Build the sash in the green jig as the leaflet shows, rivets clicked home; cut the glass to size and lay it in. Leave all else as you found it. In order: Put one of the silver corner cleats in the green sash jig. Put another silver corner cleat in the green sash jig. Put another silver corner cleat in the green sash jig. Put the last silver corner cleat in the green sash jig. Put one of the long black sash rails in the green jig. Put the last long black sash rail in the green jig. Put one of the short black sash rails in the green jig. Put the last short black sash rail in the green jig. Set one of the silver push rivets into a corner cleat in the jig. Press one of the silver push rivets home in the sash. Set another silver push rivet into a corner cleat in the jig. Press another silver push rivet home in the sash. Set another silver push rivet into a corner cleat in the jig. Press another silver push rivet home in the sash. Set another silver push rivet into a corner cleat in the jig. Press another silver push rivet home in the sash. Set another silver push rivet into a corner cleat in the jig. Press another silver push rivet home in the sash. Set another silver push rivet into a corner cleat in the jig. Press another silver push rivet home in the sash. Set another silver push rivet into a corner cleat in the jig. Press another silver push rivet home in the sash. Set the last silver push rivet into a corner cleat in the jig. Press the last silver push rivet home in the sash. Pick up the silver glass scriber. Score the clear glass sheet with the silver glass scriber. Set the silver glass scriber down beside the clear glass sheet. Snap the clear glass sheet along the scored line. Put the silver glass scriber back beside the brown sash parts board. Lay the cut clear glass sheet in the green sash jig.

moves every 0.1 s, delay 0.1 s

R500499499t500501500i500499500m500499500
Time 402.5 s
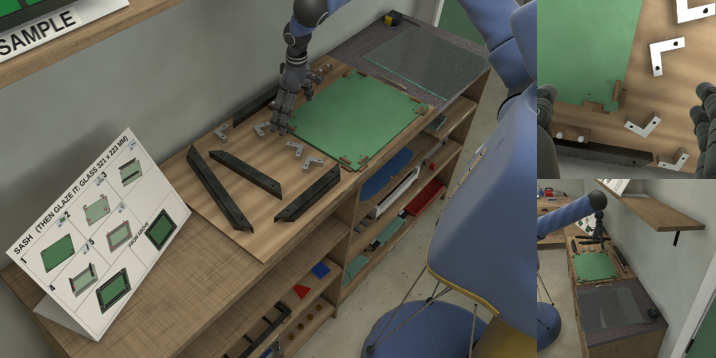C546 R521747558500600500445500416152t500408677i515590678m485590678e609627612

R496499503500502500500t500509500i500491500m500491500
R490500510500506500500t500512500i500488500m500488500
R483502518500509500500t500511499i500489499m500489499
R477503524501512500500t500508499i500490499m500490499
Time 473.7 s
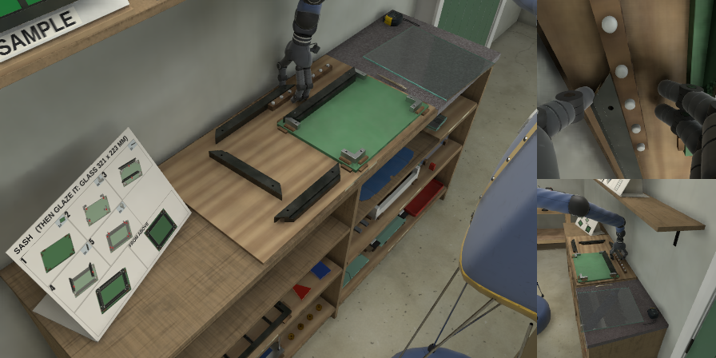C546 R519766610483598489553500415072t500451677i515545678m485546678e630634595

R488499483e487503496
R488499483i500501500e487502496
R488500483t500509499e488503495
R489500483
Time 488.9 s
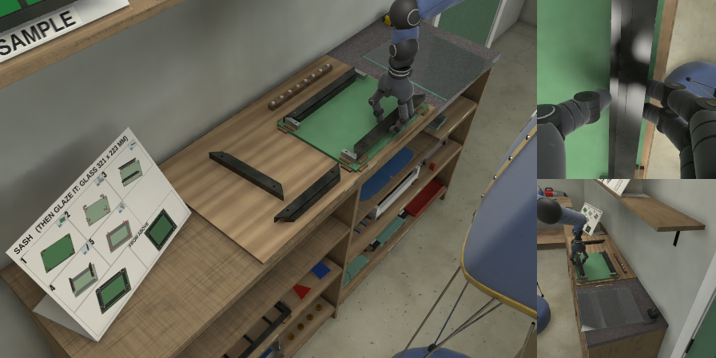C546 R595760562500600500574499432032t500472676i515527678m485527678e685629598

R500503499e504508499
R500507499e503508500
R500507499
R500506499
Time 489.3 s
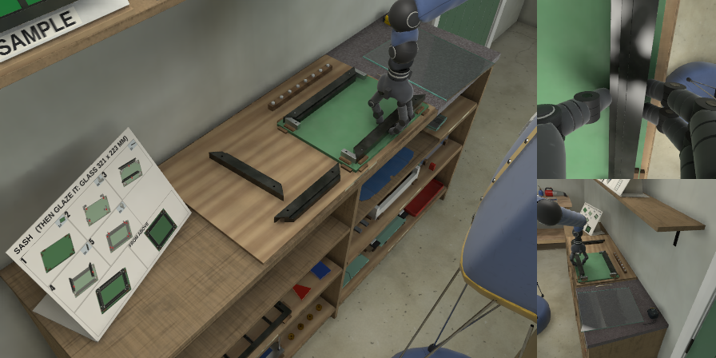C546 R595762562501600500574499432032t500472676i515527678m485527678e684631598

hold
R501506499
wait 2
R501501498
R501497498
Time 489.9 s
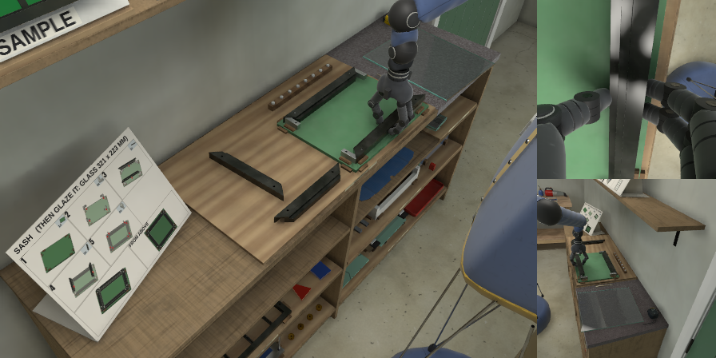C546 R595762562501600499574499432032t500472676i515527678m485527678e684631598

R500494499
R500492498
hold
R501496498
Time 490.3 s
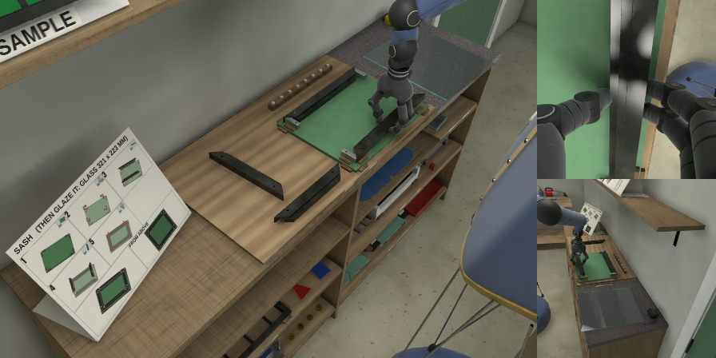C546 R595761562500600499574499433032t500472676i515527678m485527678e685631598

R500497499
hold
hold
R500498499
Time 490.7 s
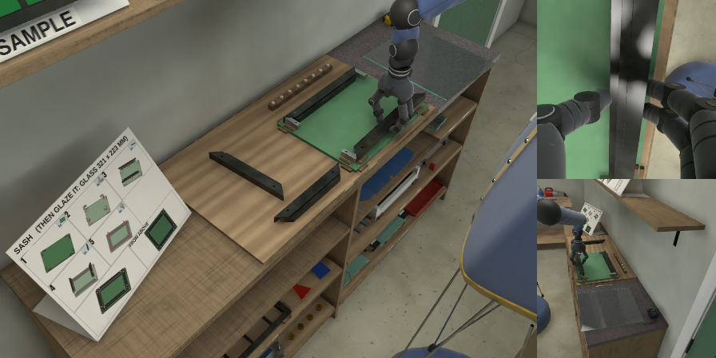C546 R595760562500600500574499432032t500472676i515527678m485527678e685631598

R499498499
R499498498
R500498497
R501498497
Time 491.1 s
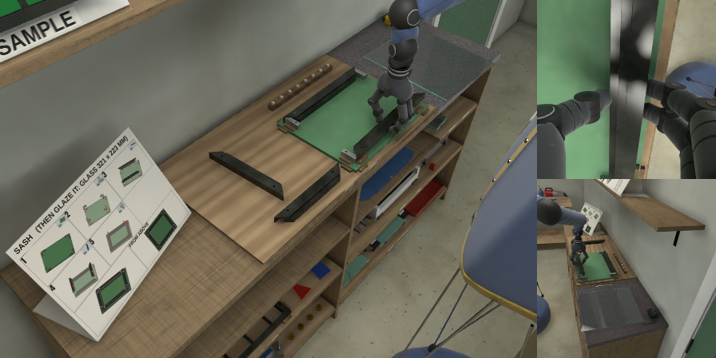C546 R594760562500600500574499433032t500472676i515527678m485527678e685631598

R502498498
R503498499
R502498500
R501498501
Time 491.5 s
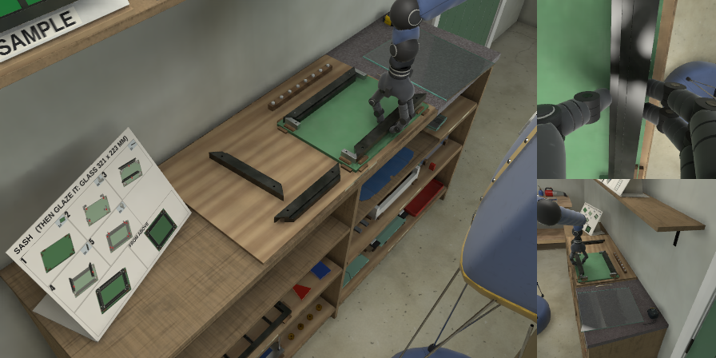C546 R595760562500600500574500432032t500472676i515527678m485527678e686631597

R499498501
R498498499
R498498498
R499498497
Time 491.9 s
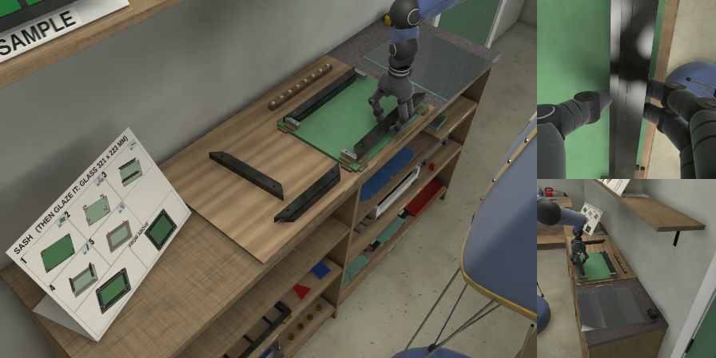C546 R595760562500600500574499433032t500472676i515527678m485527678e686631597

R501498497
hold
hold
hold
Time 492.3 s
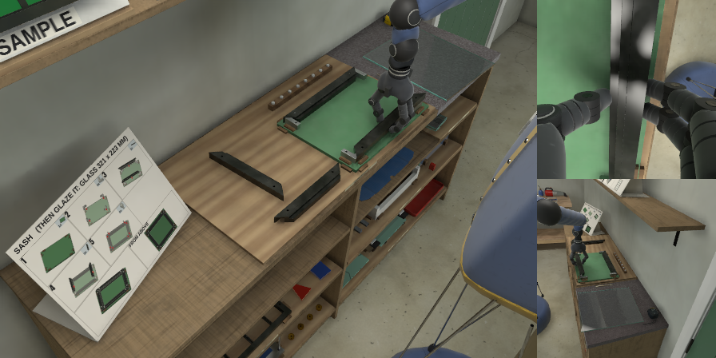C546 R595760562500600500574500433032t500472676i515527678m485527678e685631598

R500495498
R499494498
R499497498
R500501498
hold
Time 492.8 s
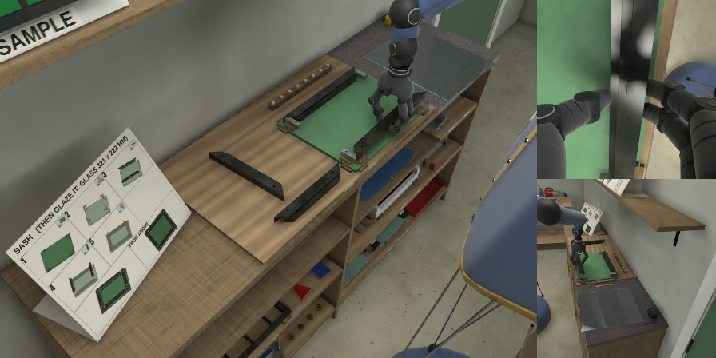C546 R594759562500600500574500432032t500472676i515527678m485527678e685631598

R501500499
hold
hold
R499497499
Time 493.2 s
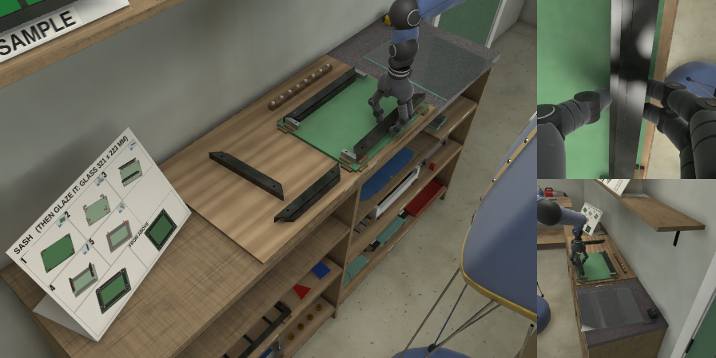C546 R595760562500600500574499432032t500472676i515527678m485527678e685631598

R498498499
R498498498
R500498496
R502498496
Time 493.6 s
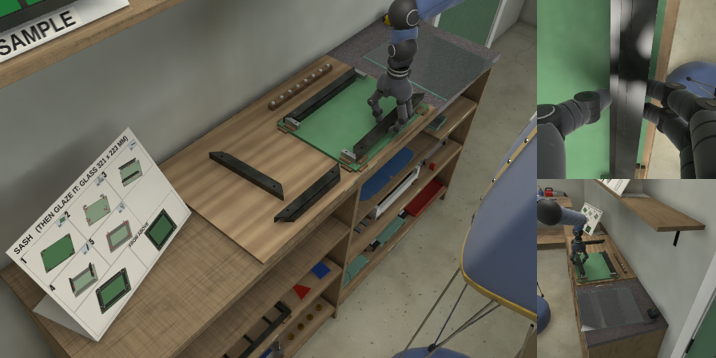C546 R594760562500600500574499433032t500472676i515527678m485527678e684631598

R503498497
R503498499
R503498501
R501498502
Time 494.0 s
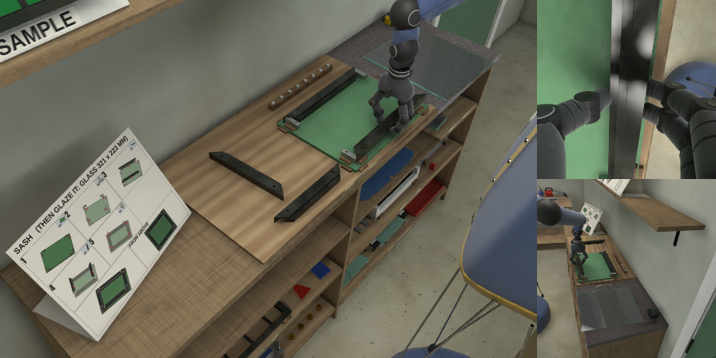C546 R595760561500600500574500432032t500472676i515527678m485527678e685631598

R499498502
R497498500
R497498498
R499498497
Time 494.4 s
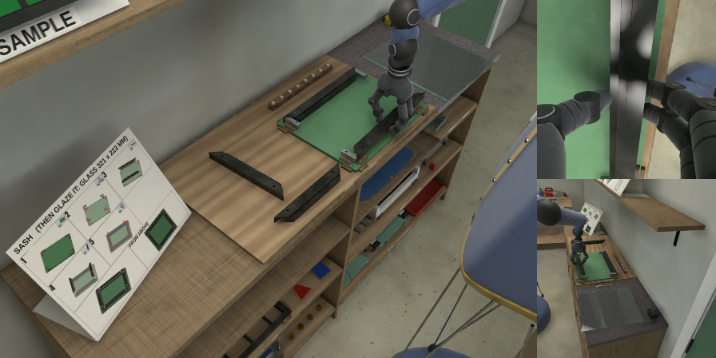C546 R594760562500600499574499433032t500472676i515527678m485527678e685631598

R501498497
R502498497
hold
hold
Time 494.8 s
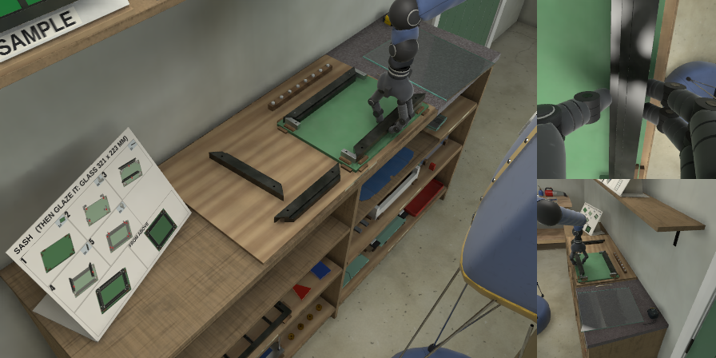C546 R594760562500600500574499433032t500472676i515527678m485527678e685631598

hold
R499498499
R498498500
R498498498
R500498496
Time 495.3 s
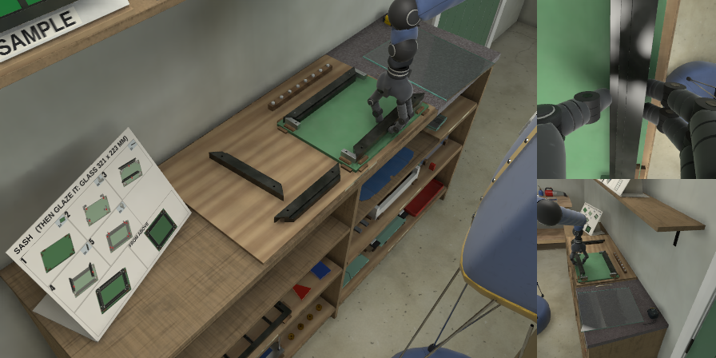C546 R594760562500600500574499433032t500472676i515527678m485527678e685631598

R502498496
R504498497
R504497499
R502498501
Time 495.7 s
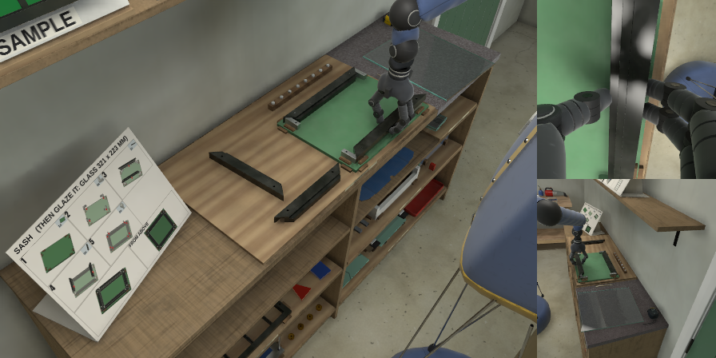C546 R595760561500600500574500432032t500472676i515527678m485527678e686631597

R500498502i500480493e501496500
R498498502e501498500
R497497500
R498498498
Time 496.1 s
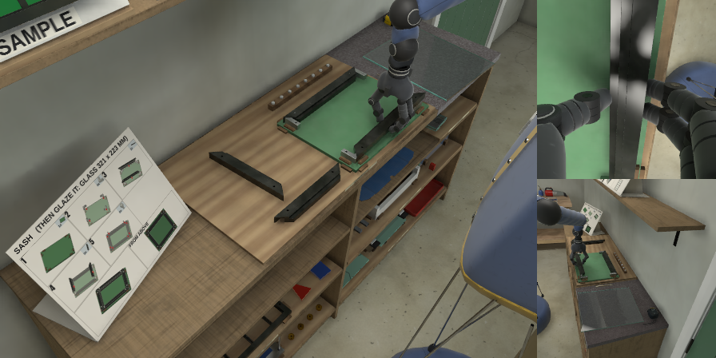C546 R594760562500600499574499432032t500472676i515527678m485527678e685631598

R499498497
R501498497
hold
R501498498
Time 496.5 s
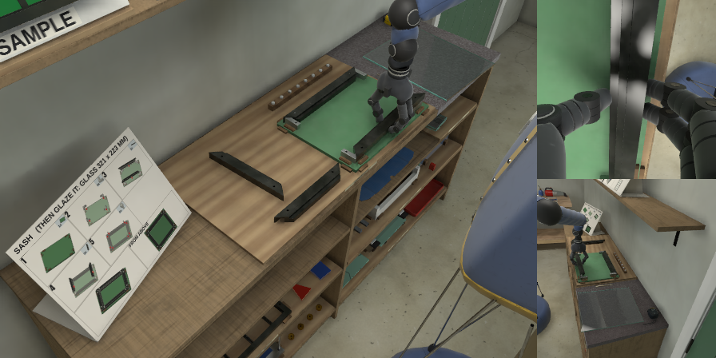C546 R594760562500600500574499433032t500472676i515527678m485527678e685631598

hold
hold
R500495498
R499494497
R499497498
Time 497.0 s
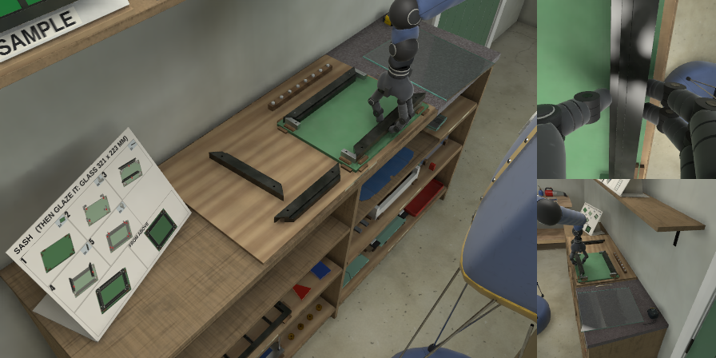C546 R594759561500600500574500432032t500472676i515527678m485527678e685631598

R500501499
R501501499
hold
hold
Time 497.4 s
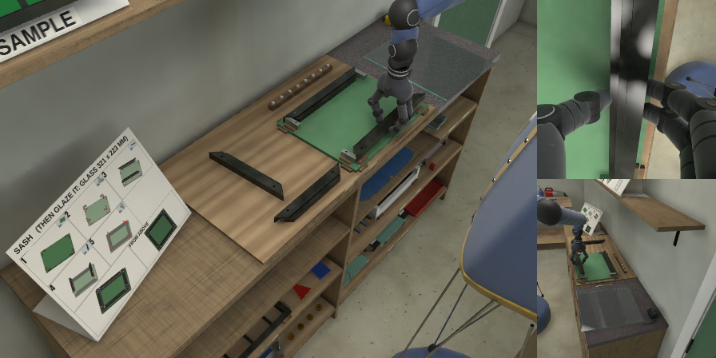C546 R594760561500600500574499432032t500472676i515527678m485527678e685631598

R500498498
hold
hold
R500498498
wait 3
R499498499
R498498499
R499498498
